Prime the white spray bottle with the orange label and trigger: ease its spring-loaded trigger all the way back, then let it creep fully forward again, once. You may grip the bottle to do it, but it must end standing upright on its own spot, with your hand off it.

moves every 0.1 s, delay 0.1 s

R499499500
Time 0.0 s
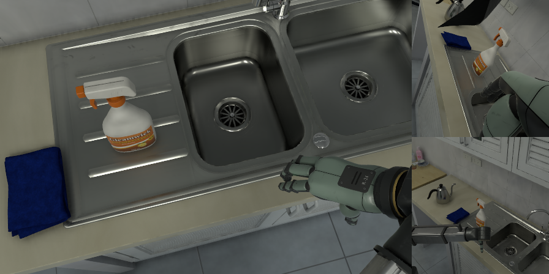C568 R539645281500600500415500552096t515488623i521606624m504606625r487607622e548600253

R495498501502503500500
R489498504505508500500
R480497506509514500500
R472497509512520501500
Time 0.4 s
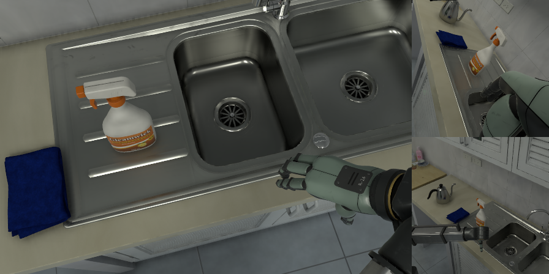C568 R536644283500600505420497559096t515488623i521606624m504606625r487607622e543601249

R466496510513525503500
R461495511513528506500
R458493512510529508500
R456492512508529510500
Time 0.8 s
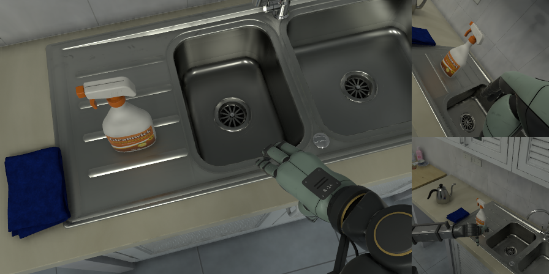C568 R523643287499598520444482581096t515488623i521606624m504606625r487607622e526604239

R455490511506529512500
R454489509505529514500
R455488507504528514500
R458488505504525513500
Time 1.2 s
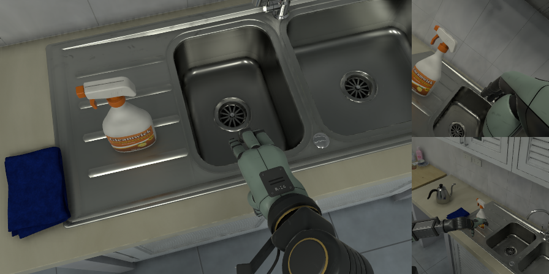C568 R507639291492596528481471594096t515488623i521606624m504606625r488607622e506606233

R461488503505523512500
R460487502506524512500
R456487502507526513500
R453486502508527514500
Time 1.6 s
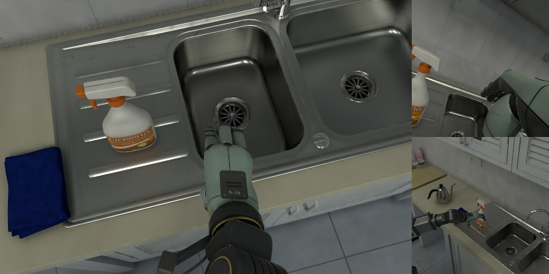C568 R492634293487592537516465592096t515488623i521606624m504606625r487607622e487607227

R452486502509528514500
R452485502509527514500
R452487503509527514500
R454488505510526515500
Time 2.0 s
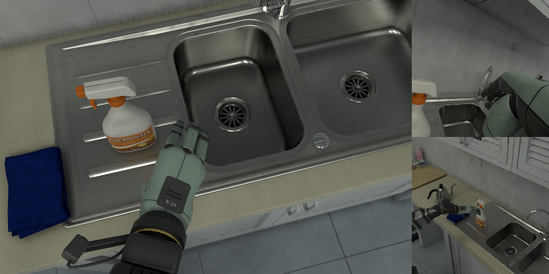C568 R475629294487585552553462576096t515488623i521606624m504606625r488607622e464608223

R456490508511525514500
R458494511513524514500
R459498515514524514500
R464503519515522514500
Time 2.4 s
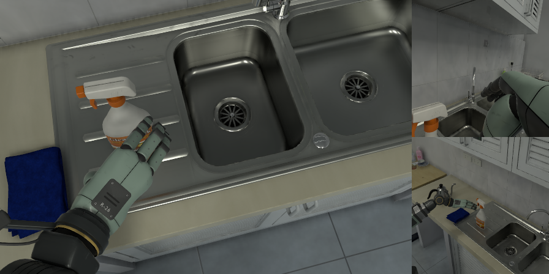C568 R459626299492573568579464549096t515488623i521606624m504606625r488607622e444610226

R471507522515519512500
R482509520513515509500
R490509517511511506500
R495506510
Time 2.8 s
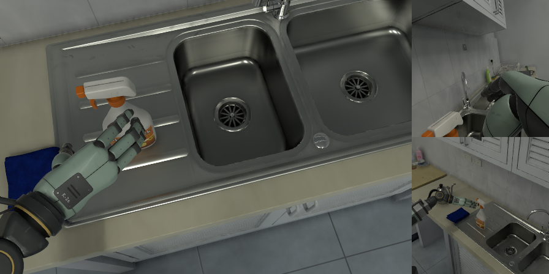C568 R452629306499560580591468525096t515488623i521606624m504606625r487607622e432616233

R498503505503503501500
hold
hold
hold
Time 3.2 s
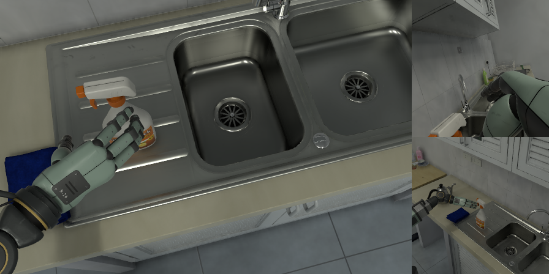C568 R451629308500557582592468522096t515488623i521606624m504606625r487607622e431618234

R501506506502499501500
R502513513505498502500
R503519521507498503500
R503521524509498504500
R502521527510497504500
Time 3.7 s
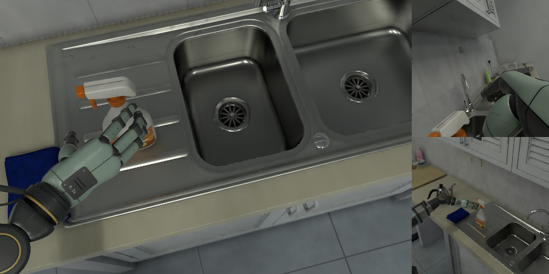C568 R452634313497552585593469522096t515488623i521606624m504606625r487607622e433625239

R501521527509497503500
R500517526507498502500
R499513523505499502500
R498509519
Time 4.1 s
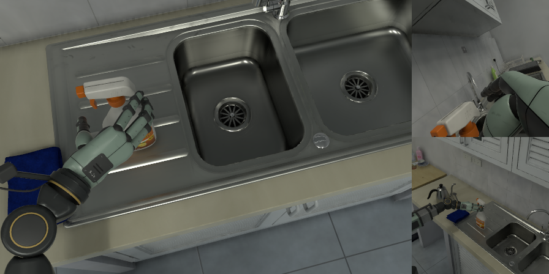C568 R453641323493542590593471521096t515488623i521606624m504606625r487607622e435633246

R498506514
R498504510
R499502506
hold
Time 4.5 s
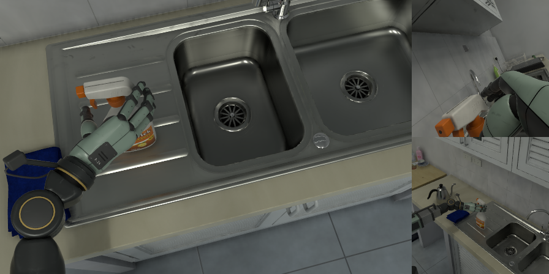C568 R453644328492541591593471521096t515488623i521606624m504606625r487607622e434635250

R499500501
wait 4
R499498500
hold
hold
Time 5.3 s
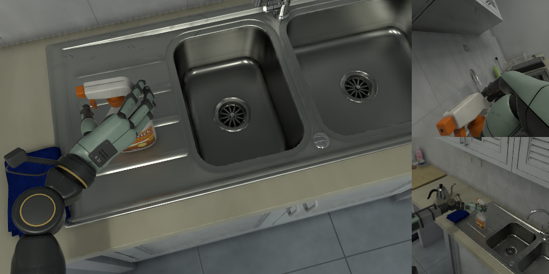C568 R452644329492541591593471521096t515488623i521606624m504606625r487607622e434635250

hold
R499500502t500502501i500499501m500498500r500498500
R499501503t500505501i500495501m500495500r500495500
R499501503t500504501m500495500r500495500
R499501503t500504501i500494501m500495500r500495500
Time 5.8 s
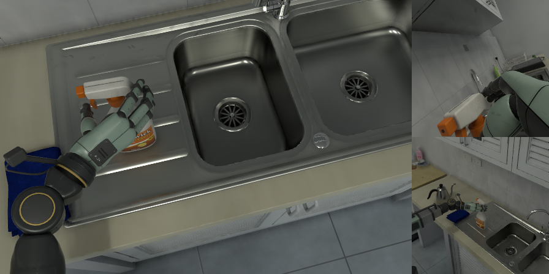C568 R452644329492541591593471521096t515491624i521602625m504603625r488603622e434635251

R499501503t500506500i500494500m500495500r500495500
R499501503t500504500m500495500r500495500
Rt499500500i500496500m500495500r500495500
R500500501t499499500i500501500m500495500r500495500
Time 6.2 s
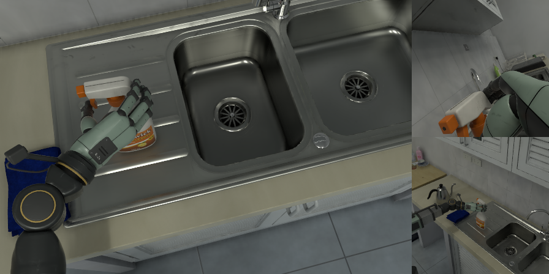C568 R452644330492541591593471521087t516494624i521596625m504597625r488597622e434636252

Rm500495500r500495500
Rm500495500r500495500
Rm500495500r500495500
Rt500506501i500498500m500499500r500498500
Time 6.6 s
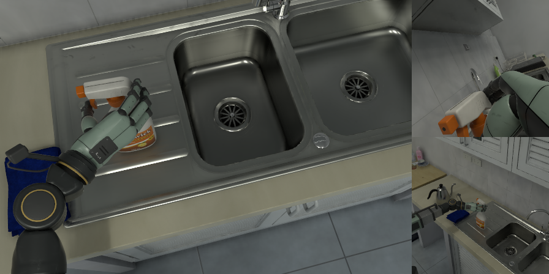C568 R452644330492541591593471521086t515493624i521596625m504592625r488589622e434636252

Rt500511502i500495501m500499500
R499500500500500499500t500516502i500493501m500498500
Rt500515502i500493501m500496500
Ri500493501m500494500r500499500
Ri500492501
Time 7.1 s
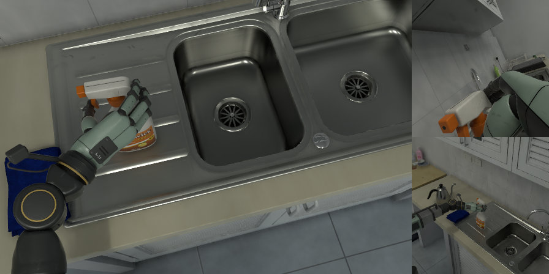C568 R452645330493541591593470521081t515497625i521594626m504592625r488589622e434636252

hold
hold
hold
R500500500t501515502i499491501m500494500
R500500501500500499500t501516502
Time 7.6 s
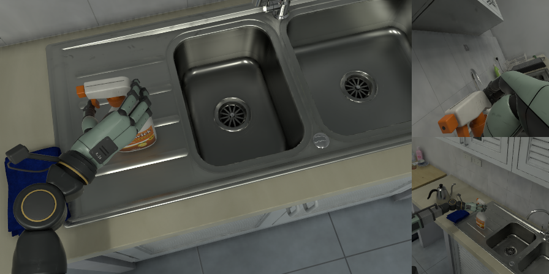C568 R452645330493541591593470521080t515497625i521594626m504591625r488588622e434636252

Rt501516501
Ri499491501
hold
hold
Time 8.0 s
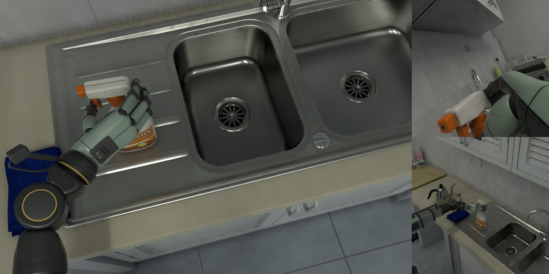C568 R453645330493541591593469521076t514500625i521593626m504590626r488588622e434636252

R500500500500500499500t502515501i499489500m501494499
R500500500501500498500t502517501
Rt502518500i499488500m501493499r500499500
Rt502518500m500493499r500498500
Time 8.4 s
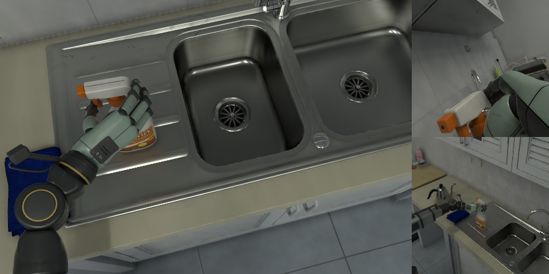C568 R453645330494541591592468521074t514501625i521591626m504589625r488588622e434637252

R499500500
hold
hold
R499500500500500499500t503518500i499486500m501493499
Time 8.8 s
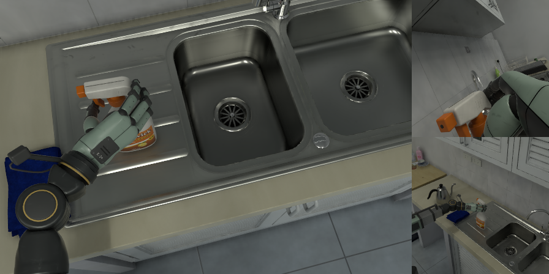C568 R453645330494540591592467521071t514503625i521591626m503588625r488587622e434637252

R500500500t503519500
R500500500500500499500t503521499i499484500m501491499r500498500
Rt502521499r500497500
hold
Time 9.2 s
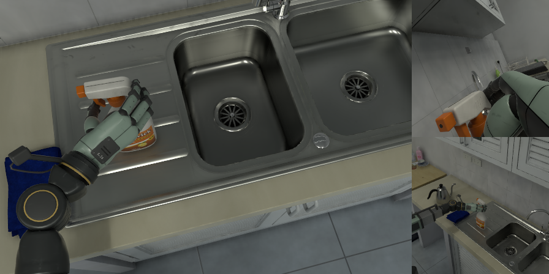C568 R453645331494540591592466521068t515505625i521590626m504587625r488586622e435638252

hold
Rt502527497i499480499m500489499
R499500500500500499500t502528497
Rt502529497i499479499m501488499r500499500
Rt502529497i499478499m501491499
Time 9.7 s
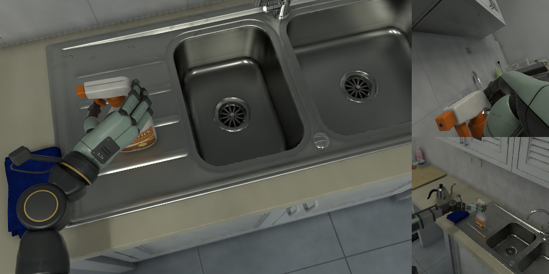C568 R453645331495540591592465521067t515505625i521590626m503584625r488584622e435638252

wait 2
R499499500500500501500t501524498i499483499m501493499
Rt501520499i499485500m501494500
Rt500518499i499487500m501495499
Rt501516499i499488500
Rt501514499i499487500m502496499
hold
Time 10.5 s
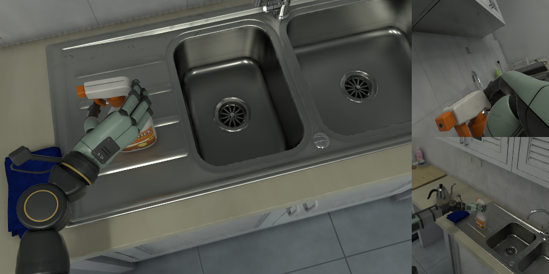C568 R453645331494540591592467521067t515505625i521590625m503584625r488583622e435638252

Rt500513500
Ri499488500m501497500
Rt500512500i499490500
R498498499499500501500t500512500
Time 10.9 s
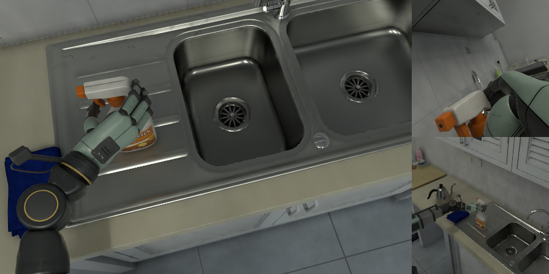C568 R453645331494540591592467521069t515503624i521590625m504584626r488583622e435638252

Rt500511500i499491500
Ri499490500m501497499
hold
Rt501512501m501498500
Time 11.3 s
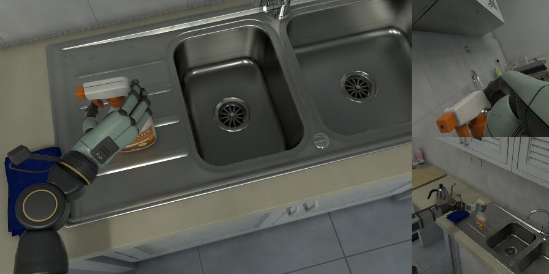C568 R453645330494541591592468521071t515501624i521590625m503585626r488583622e434637252

Ri499491501
Rt501512501
Ri499491500
hold
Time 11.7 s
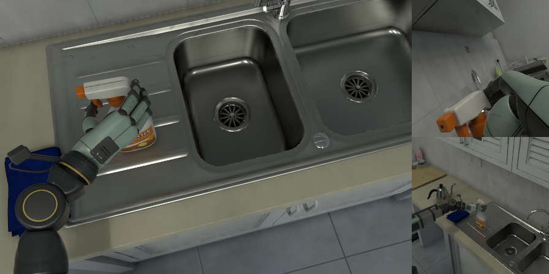C568 R453645330494541591592468521073t515500624i521591626m503586626r488583622e434637252

R499499500500500500500
R499499500500500501500t500511500i499493500
R498498500
R498498499500500501500t500510500m502498499
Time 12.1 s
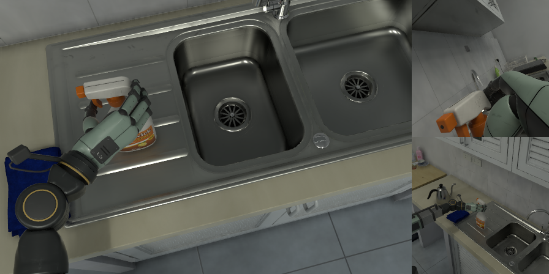C568 R453645330493541591593469521074t515499624i521591625m503586626r488583622e434637252

hold
Rt500510501
hold
Rt501510501
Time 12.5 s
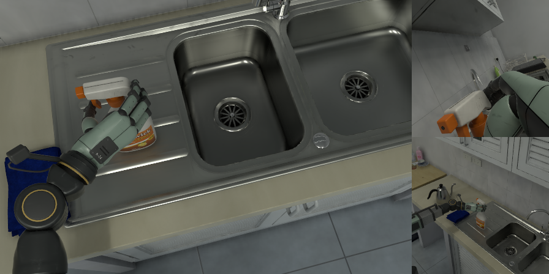C568 R453645330493541591593470521075t514498624i521591625m504586625r488583622e434636252

hold
hold
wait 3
R499498500500500500500t501510501i499494501m501498500
R499498499500500501500t501509501i499495501
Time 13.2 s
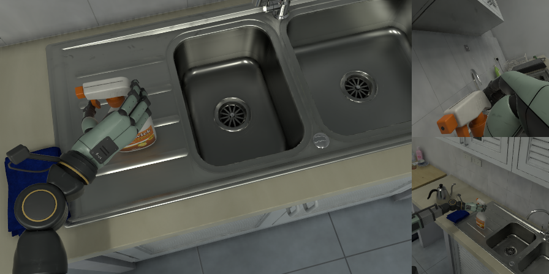C568 R453645330493541591593470521076t515498624i521592625m504587626r488583622e434636252

Rt501508501
R499498499
Rm501498499
Rt500509501i499495500
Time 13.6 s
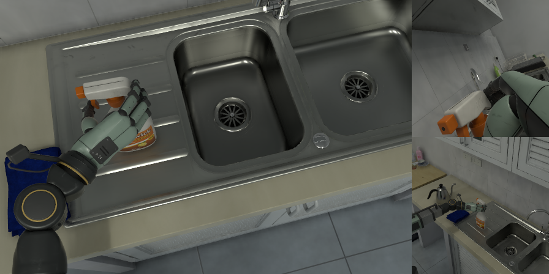C568 R452645330492541591593471521078t515497624i521592625m503587626r488583622e434636252

hold
Rt500506501i500496500m501498500
R499498499t500502500i500499500m500499500
Rt500501500i500500501m501500500
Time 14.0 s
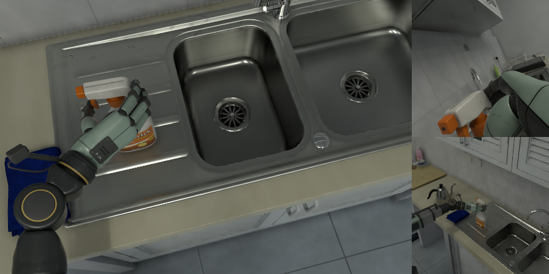C568 R452645330492541591593471521080t515495624i521593625m503588626r488583622e434636252

R498498498t499500500m501501500r500501500
R498498498t499500500i500500501r500502500
R498498497t499500500m501501500
R499498497t499498500i500502500m501503500r500504500
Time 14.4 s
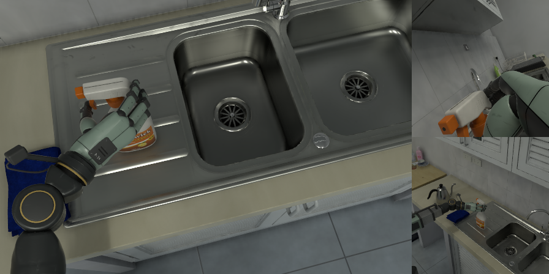C568 R452644330492541591593471521084t515493623i521595626m503590626r488584622e434636252

R499497496t499495500i500506500m501509500r500509500
R500497495t500493499i500509499m502517499r500515500
R500495491t500496499i500507498m502519498r500517500
R500493486499500500500i500505498m501511499r500511500
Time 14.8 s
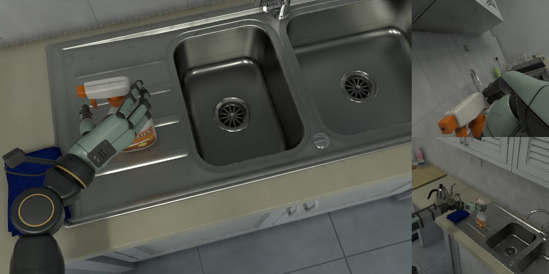C568 R452643328492541591593471521096t515487623i521604625m504606625r488600622e434635250

R501489479497501500500t500501500i500503499m500501500r500507500
R501485474495501499500i500503499m499496501
R500479470493502498500
R499474468492503497500
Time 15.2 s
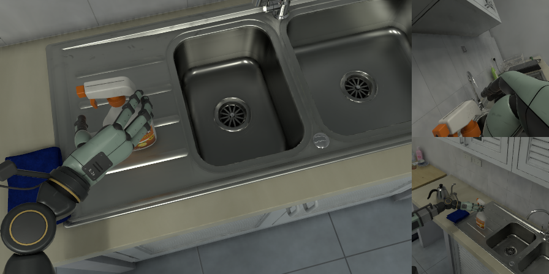C568 R452638319494546589593471521096t515488623i521606624m504607625r488607622e434629242

R499470468491503497500
R498470470491503498500
R498474475492502498500
R498480482494502498500
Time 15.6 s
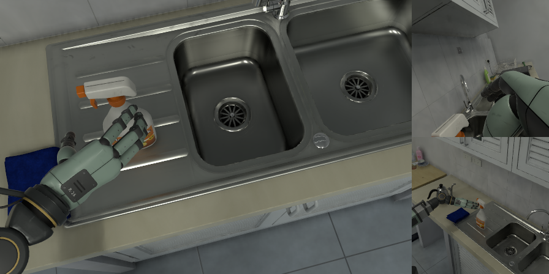C568 R452628307499556583593471521096t515488623i521606624m504607625r488607622e432617233

R499489490
hold
R499499500
hold
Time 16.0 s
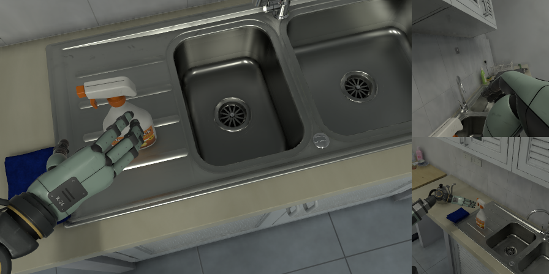C568 R452626304500558582593470521096t515488623i521606624m504607625r488607622e431614232

hold
hold
hold
hold
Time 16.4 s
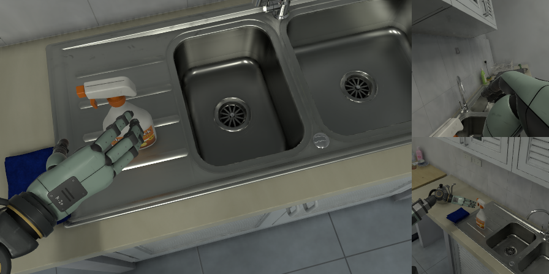C568 R452626304500558582593470521096t515488623i521606624m504607625r488607622e431614232

R499500501
hold
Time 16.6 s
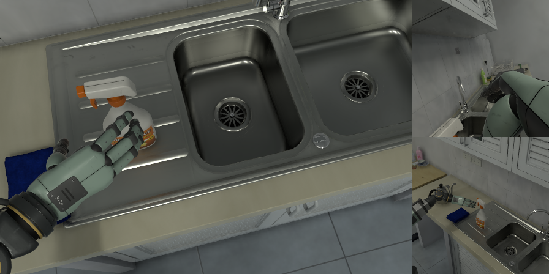C568 R452626305500558582593470521096t515488623i521606624m504607625r488607622e431614232

hold
hold
hold
hold
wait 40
done
